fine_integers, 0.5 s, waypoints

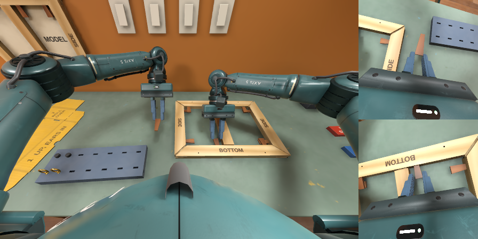R 381 -145 832, -59 -2 -80, -2 100 0, 22. L 424 79 891, -63 -1 -77, 0 100 -2, 19. Base. Head 0 47. Camera 109 0 1216, 68 0 -73, 0 -100 0
38057,-14511,83165,223,-25058,139,2191,42399,7878,89128,-127,-24555,171,1929,0,0,0,1,8219

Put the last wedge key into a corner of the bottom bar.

37975,-18647,91132,237,-25057,153,2191,42242,-3297,86824,42,-24582,272,32,-2,-28,1,-72,8093
